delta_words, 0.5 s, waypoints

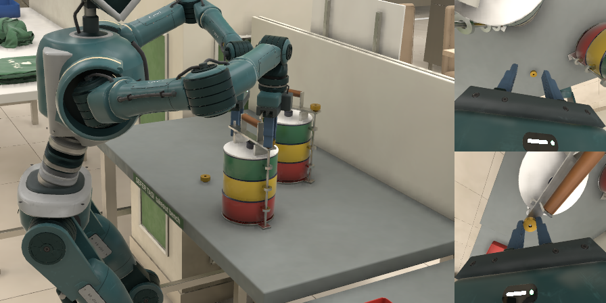R 112 540 1515, 0 100 1, 26 -1 97, 24. L 43 613 1804, 0 100 0, -20 0 -98, 50. Base. Camera 1584, 1 35 94, 100 -3 0

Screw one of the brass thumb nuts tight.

R away 1 tipnear 1 cw 65 close 24 L right 0 B500500500
